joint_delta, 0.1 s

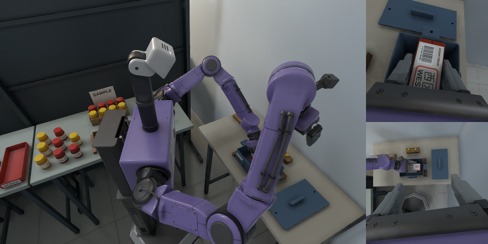R joints 115 31 131 78 22 159 -48, 485 -163 533, 44 28 -85, 53 -85 0, 94. L joints 125 22 32 101 33 -14 87, 568 26 87, 32 -67 -67, -90 -43 0, 60. Torso joints 737. Base. Camera 202 -537 934, -3 71 -70, 100 1 -3

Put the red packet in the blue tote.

R500501500501500500500500 L437518525487484536451497 B500500500
